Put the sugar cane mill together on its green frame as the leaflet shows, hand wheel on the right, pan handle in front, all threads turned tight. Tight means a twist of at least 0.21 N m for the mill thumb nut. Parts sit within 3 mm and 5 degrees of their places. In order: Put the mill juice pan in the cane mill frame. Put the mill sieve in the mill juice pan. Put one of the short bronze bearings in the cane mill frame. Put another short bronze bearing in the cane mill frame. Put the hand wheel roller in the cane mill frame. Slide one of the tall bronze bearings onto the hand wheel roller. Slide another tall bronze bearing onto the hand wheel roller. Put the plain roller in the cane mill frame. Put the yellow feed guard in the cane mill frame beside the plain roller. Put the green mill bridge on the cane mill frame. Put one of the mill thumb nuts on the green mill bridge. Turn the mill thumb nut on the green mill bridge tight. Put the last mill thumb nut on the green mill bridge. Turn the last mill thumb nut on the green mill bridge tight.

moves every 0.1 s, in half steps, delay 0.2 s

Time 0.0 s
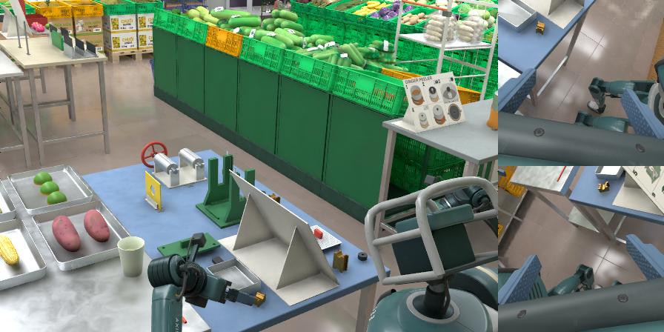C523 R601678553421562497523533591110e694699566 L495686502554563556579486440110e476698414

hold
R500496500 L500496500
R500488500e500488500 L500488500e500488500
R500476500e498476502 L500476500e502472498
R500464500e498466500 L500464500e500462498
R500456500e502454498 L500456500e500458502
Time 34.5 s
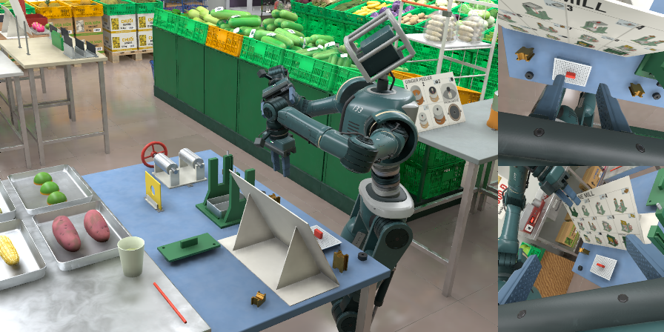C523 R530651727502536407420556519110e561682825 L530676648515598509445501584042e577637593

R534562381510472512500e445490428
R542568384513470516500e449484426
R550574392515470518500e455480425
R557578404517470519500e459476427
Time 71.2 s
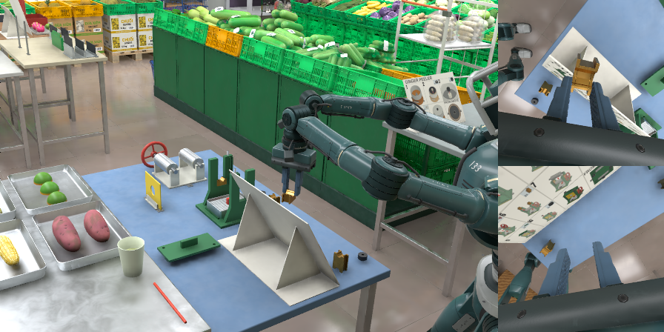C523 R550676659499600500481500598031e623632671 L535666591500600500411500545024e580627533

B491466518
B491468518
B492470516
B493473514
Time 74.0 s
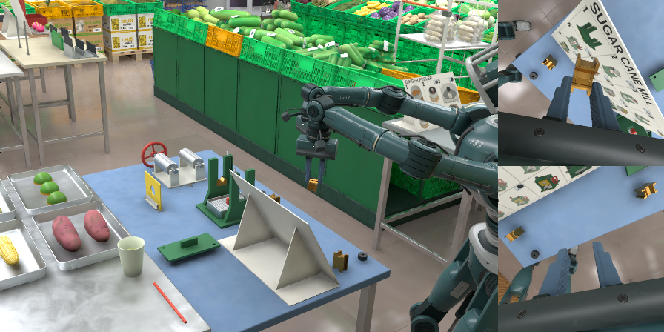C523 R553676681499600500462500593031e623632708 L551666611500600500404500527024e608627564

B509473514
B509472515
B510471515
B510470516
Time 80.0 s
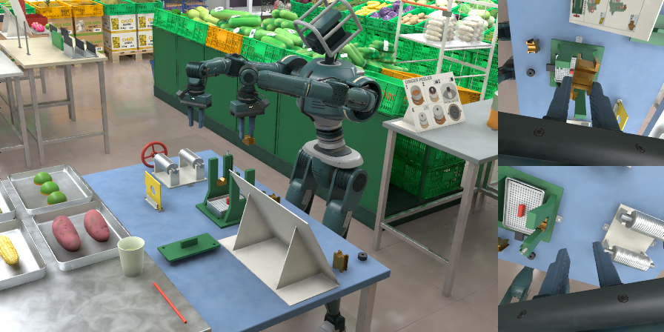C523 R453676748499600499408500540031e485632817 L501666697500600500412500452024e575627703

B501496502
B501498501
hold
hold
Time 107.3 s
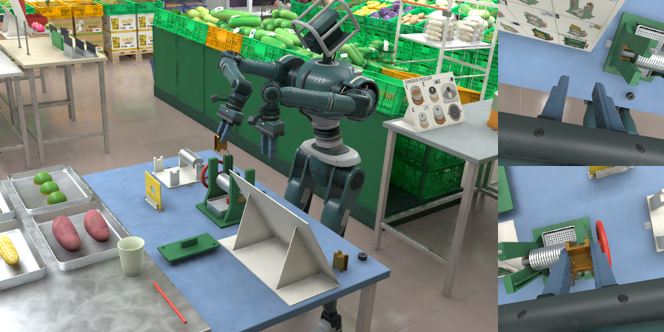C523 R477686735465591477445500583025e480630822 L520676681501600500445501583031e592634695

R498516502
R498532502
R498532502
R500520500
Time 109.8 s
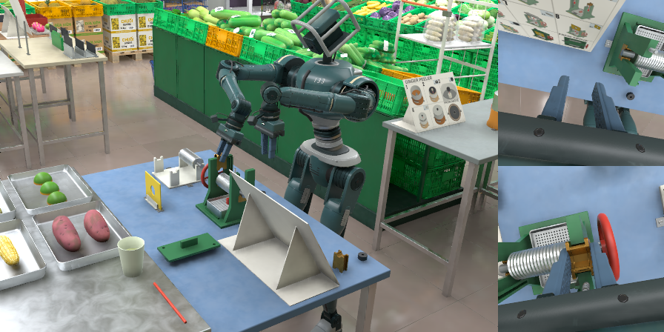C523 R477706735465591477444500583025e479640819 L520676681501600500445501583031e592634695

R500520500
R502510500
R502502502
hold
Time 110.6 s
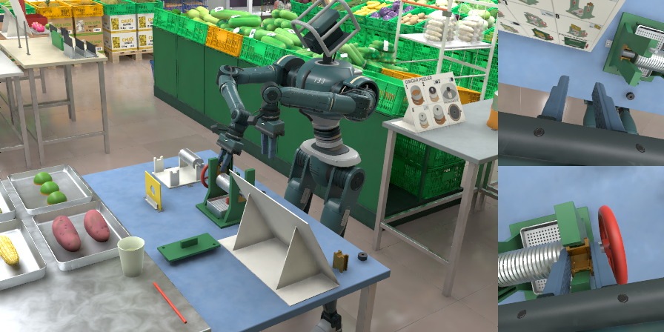C523 R477715735465591477445500583025e479645819 L520676681501600500445501583031e592634695

hold
R500496500
R500480500
R500460500
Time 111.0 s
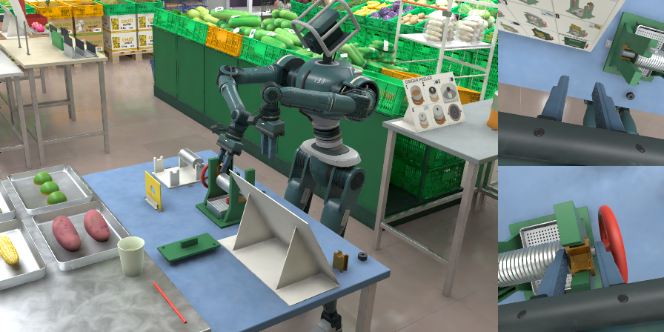C523 R477715735465591477445500583035e479645819 L520676681501600500445501583031e592634695

R500438500e502460504
R500420500
R500412500
R500418502
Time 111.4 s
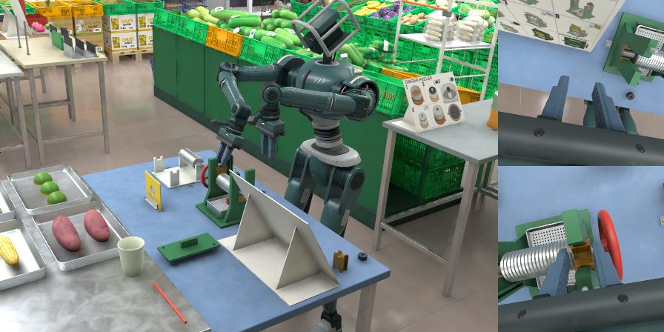C523 R477707735465591477445500583031e479640819 L520676681501600500445501583031e592634695

R500452502
R500484500
hold
hold
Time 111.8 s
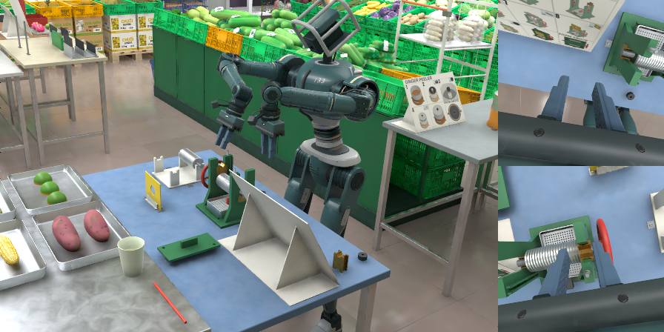C523 R477691735464590477445500583031e480632821 L520676681501600500445501583031e592634695

R477482533 L523522477494480502521
R452462566 L548544454488460502500
R445452578 L558552446486452502500
R447452576 L556550446486452502500
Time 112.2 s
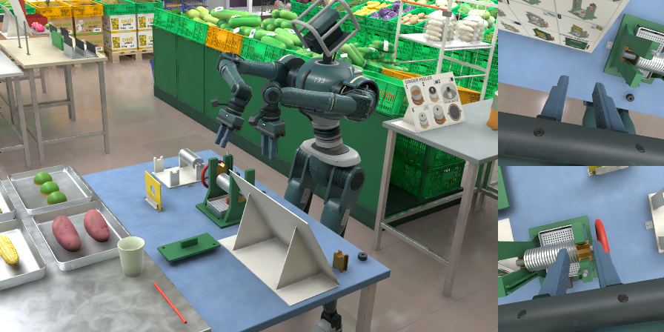C523 R475689738464591477444499583031e479631824 L522678679501600498440502580037e595635694

R445454576 L558552444486454502500
R450458570 L556550446486454502500
R469474543 L558550446486452502500
R490492514 L560550446486452502500
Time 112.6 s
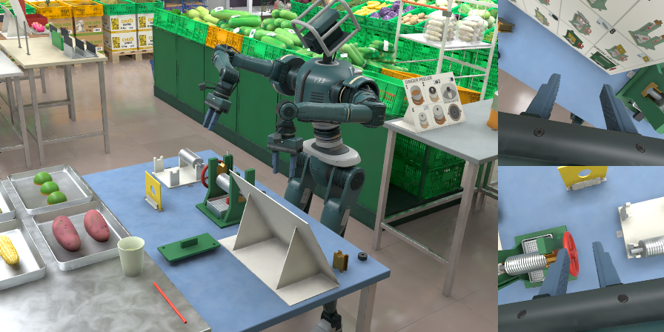C523 R463679755464590476444500583031e472627842 L535689667502599488415508553052e607640691

R500500500 L560552444486454502500
L558552444484454503500
L558550446484454503500
L560550446486454502500
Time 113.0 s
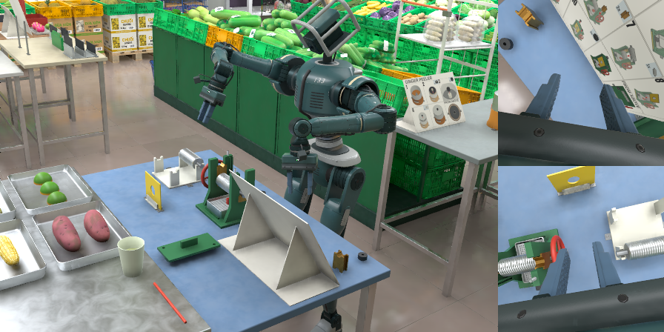C523 R459675760464590477444500583031e471626848 L548700655506597478402510518052e616644691

L562552446486454502500
L560552448486454502500
L562550448486452502500e508512500
L560550448486454502500e502508500
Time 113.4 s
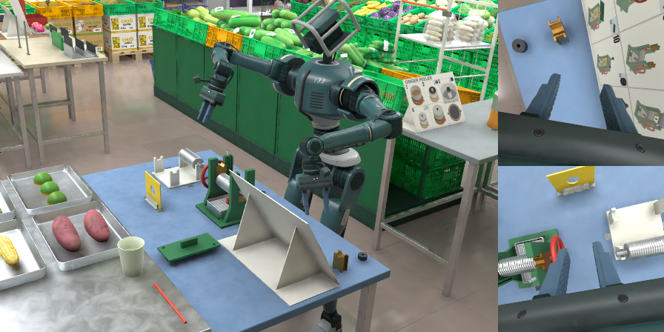C523 R459675760464590477445500583031e472626848 L562712644514595471402509481052e622649691

L560550448486454504500
L556548452486456502500
L535528471490474500500
L510508490496492500500
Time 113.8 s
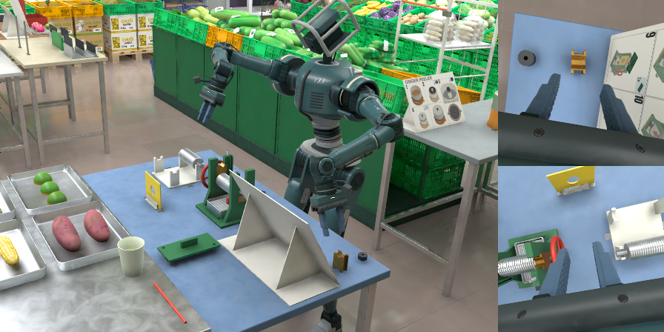C523 R459675760464591477445500583031e472626848 L576723632523592468416503447052e622652691

hold
hold
L500526496500500500500
L500552492
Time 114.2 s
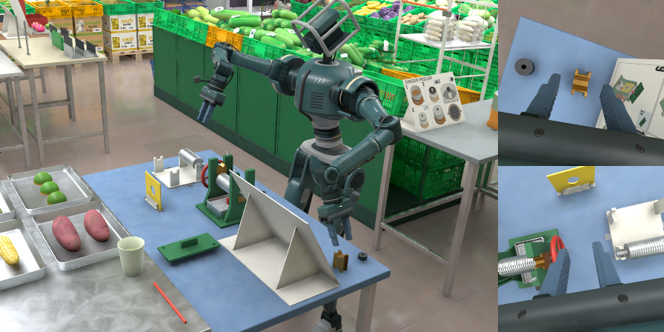C523 R459675760464590477445500583031e472626848 L580727629527591467423500437052e621653691

L500558494500498500500
L500548494
L502538496
L502528498
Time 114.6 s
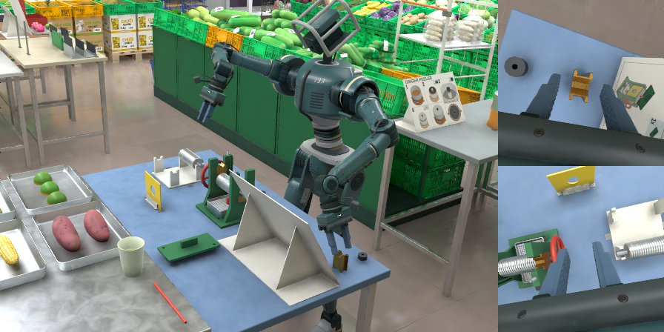C523 R459675760464591477445500583031e472626848 L580736627527591467423500436052e618657691

L502516498
hold
hold
L500498500500500500460
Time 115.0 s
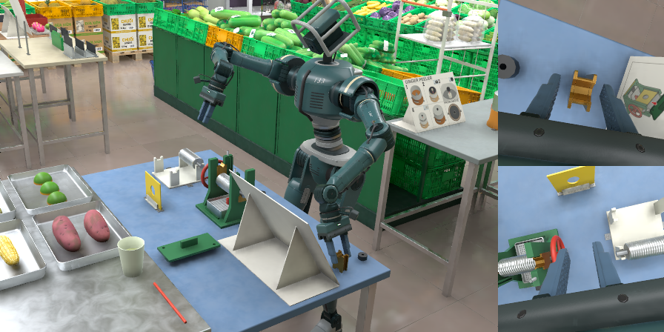C523 R459675760464590477445500583031e472626848 L581742627527591467423500436052e615660691

L500498500500500500460
L500500500500500500460
L500500500500500500461
hold
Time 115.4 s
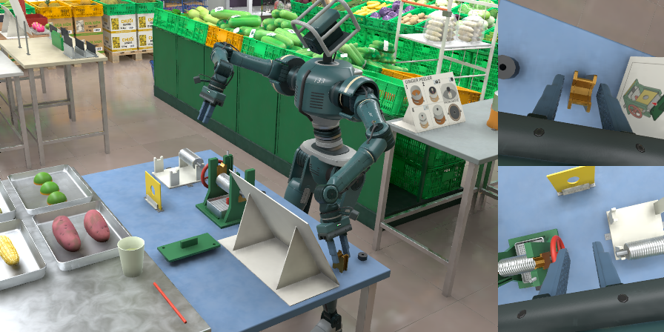C523 R459675760464590477445500583031e472626848 L581742627527591467423500436039e615660691

hold
L500496500
L500476500
L500456500
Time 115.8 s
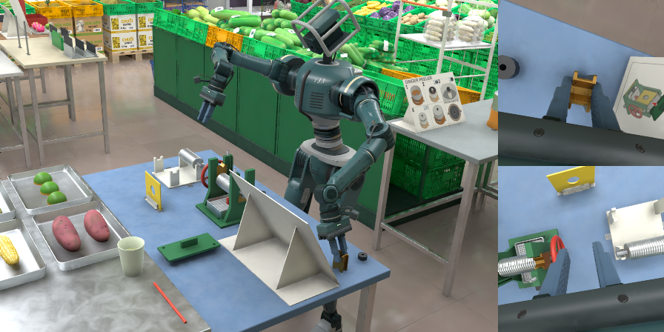C523 R459675760464590477445500583031e472626848 L581742627527591467423500436025e615660691

L498464500
L500484500
hold
hold
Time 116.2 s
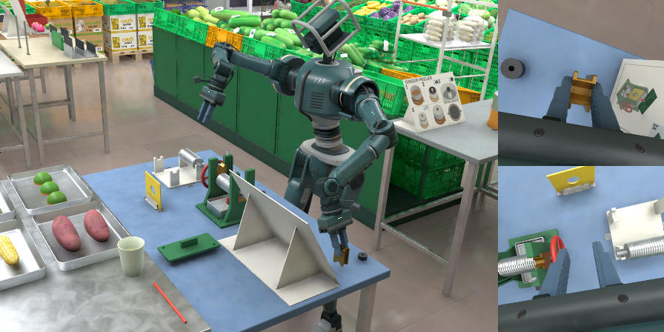C523 R459675760464590477445500583031e472626848 L581736627527591468423500436025e618658691

L463476533500520500500
L428454565500542500500
R500500502 L417444577500548500500
L417446579500548500500e510474500
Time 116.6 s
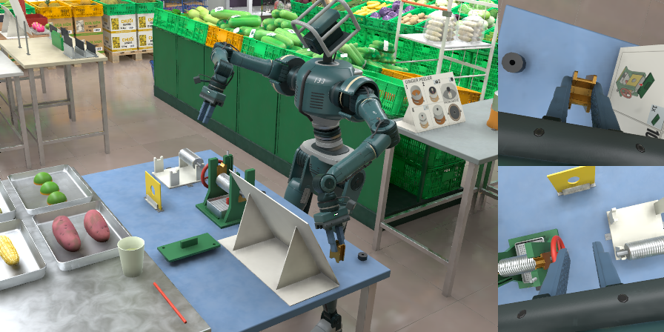C523 R459675760464591477445500583031e472626848 L575733631523591465417500445025e619656691

L417448577500548500500e496476498
L417448577500550500500e490482496
L415446579500550500500e482484499
L417446579500548500500e476482499
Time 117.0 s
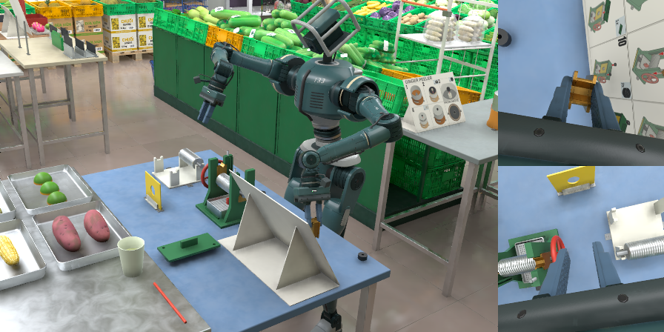C523 R459675760464591477445500583031e472626848 L557721648509591459402500479025e621651691

L417448579500548500500e470480499
L419448579500548500500e466484499
L417448581500548500500e458478501
L417450581500548500500
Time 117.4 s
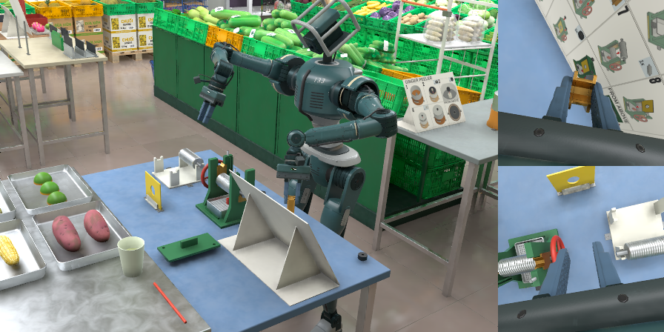C523 R459675760464591477445500583031e472626848 L538710664494590458401500516025e617647690

L419448579500548500500
L419444581500550502500
L421448581500548502500
L419448581500548500500
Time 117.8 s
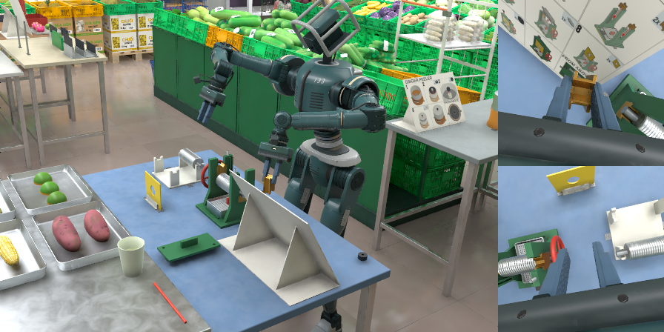C523 R459675760464591477445500583031e472626848 L519699682479591463414501551025e607643691

L419448581500548500500e439472518
L427450577500544502500
L458468545500526502500
L487488516500510500500
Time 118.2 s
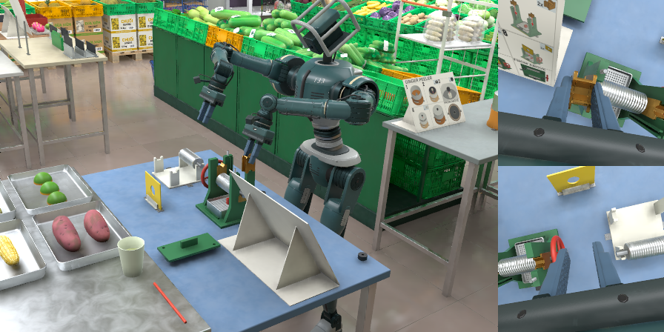C523 R459675760464591477445500583031e472626848 L501688699467591474438500579025e594638694

L500500500
hold
hold
hold
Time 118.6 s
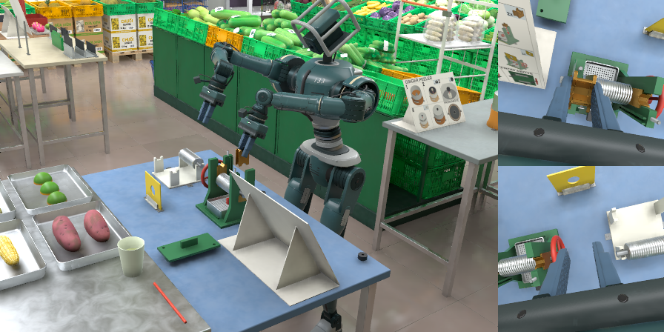C523 R459675760464591477445500583031e472626848 L497685703465591477445500584025e589636695

L502516502
L502530504
L500530504498500500500
L500520502
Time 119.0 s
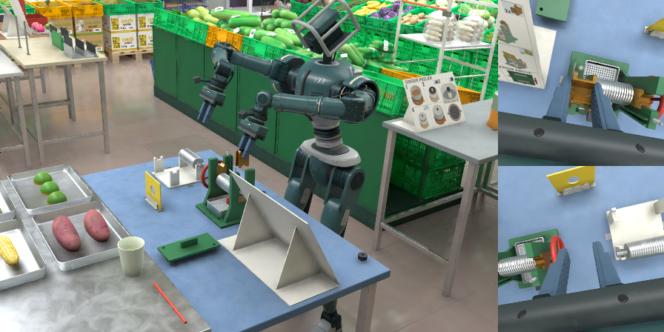C523 R459675760464590477445500583031e472626848 L498688703465591477445500583025e589637695

L502514502
L502506500
L502502498
L504502494
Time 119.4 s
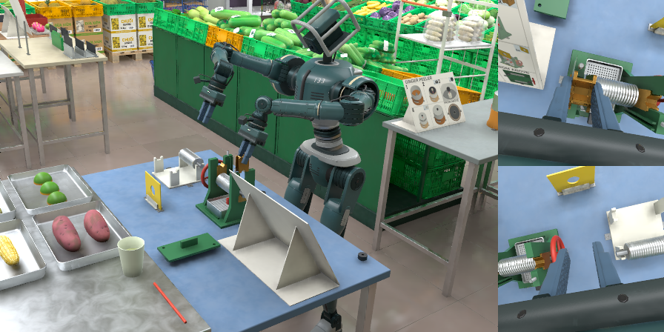C523 R459675760464590477445500583031e472626848 L497692704465590476445501583025e589639695

L506502492
L506504492
hold
L502500494
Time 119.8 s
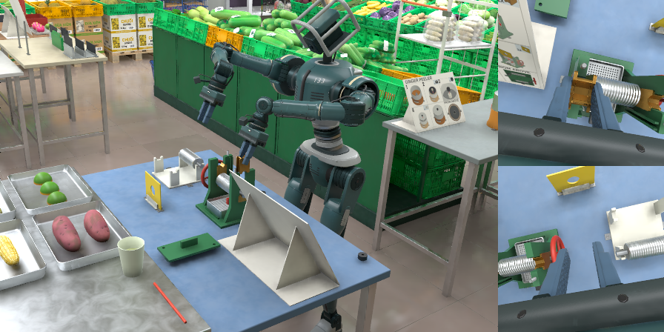C523 R459675760464591477445500583031e472626848 L498693703465591477445500584025e590640694

L500504498
L500508500
L500506502
hold
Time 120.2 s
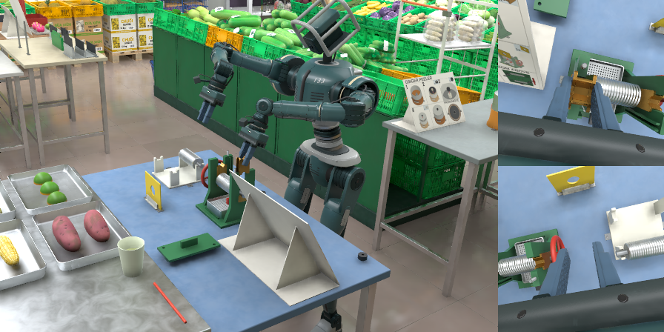C523 R459675760464591477445500583031e472626848 L498694703465591477445500584025e590640694

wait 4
L500496500
hold
hold
hold
L500520500
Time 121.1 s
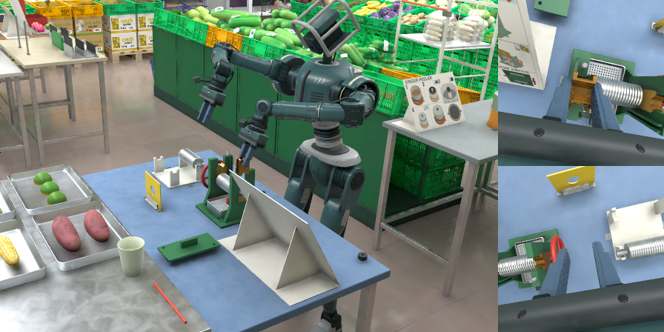C523 R459675760464591477445500583031e472626848 L498695703465590476445501583025e589640694

L500544500
L500556500
L500554500
L502552502
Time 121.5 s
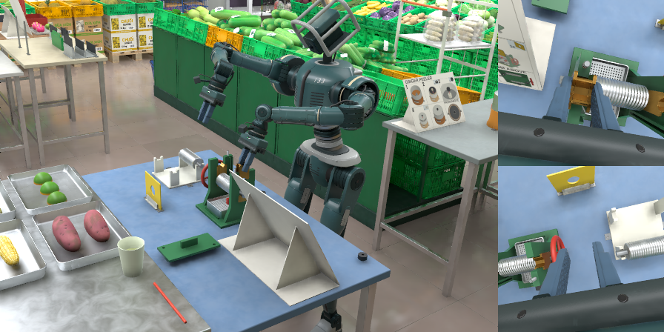C523 R459675760464591477445500583031e472626848 L498701703465590476445501583025e589643694

L502548500e492514502
Re502494500 L500536500
L500520500
L502508500
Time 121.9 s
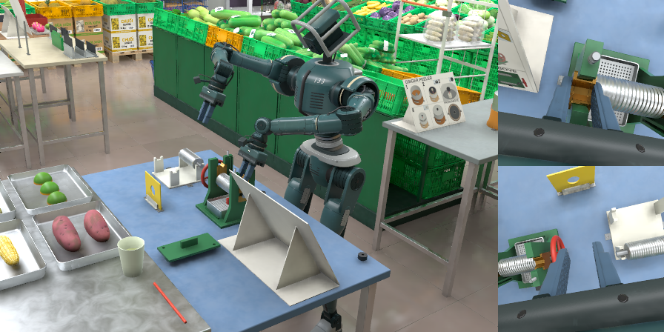C523 R459675760464591477445500583031e472626848 L498713703465590476445501583025e588648694

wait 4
L502500500
hold
hold
L502502500500500498510
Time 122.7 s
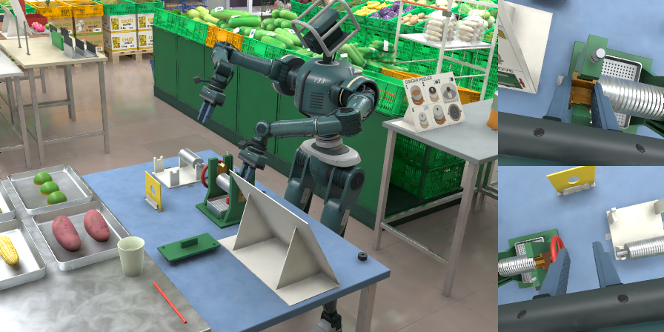C523 R459675760464591477445500583031e472626848 L498715703465590476445501583025e588649694

L502502500500500498506
L500500500
hold
L500490500
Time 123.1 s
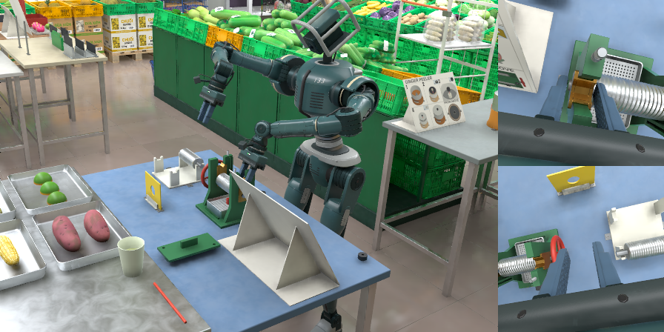C523 R459675760464591477445500583031e472626848 L498715703465591476445501583031e588649694

L500470500
L500448500
L500428500
L500418500
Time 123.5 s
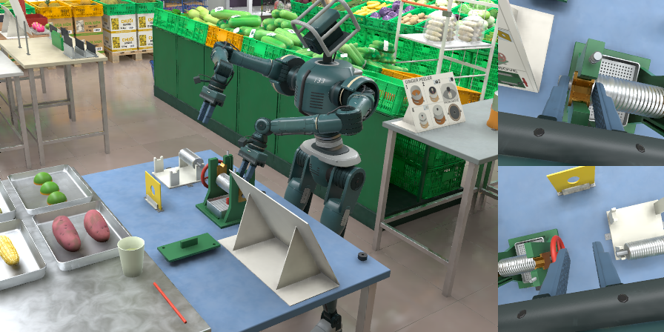C523 R459675760464591477445500583031e472626848 L498710703465591476445501583031e588647694

L500414500
L500434500
L500468500
hold
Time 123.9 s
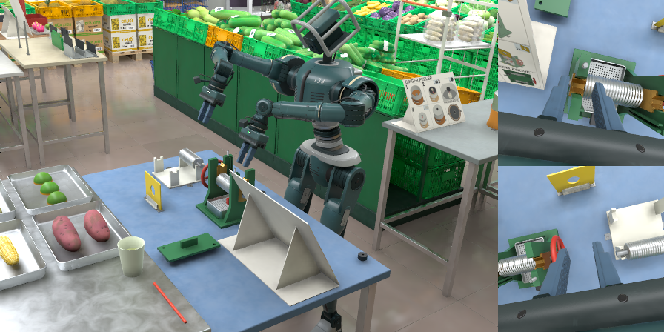C523 R459675760464591477445500583031e472626848 L498692703465591476445501584031e589640694

hold
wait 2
R497518516504478504540 L527490461
R495534534510458510540 L553478422
R495540540510452510540 L565470408e579494483
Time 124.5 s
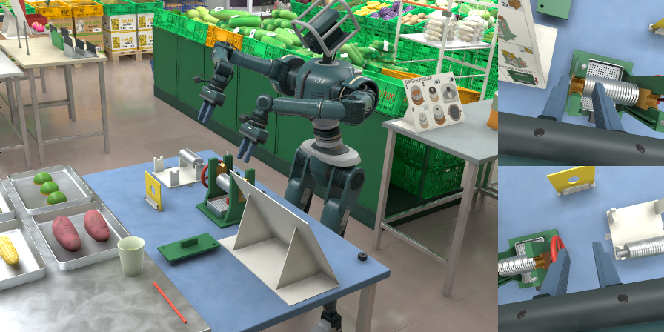C523 R459675760464590477445500583031e472626848 L498690703465591476445501583031e589639695

R495540538510452510540 L565472410
R493542540510452510500 L563474410
R493542540510452510500 L563472410500498500500
R493542540512452510500 L565472410
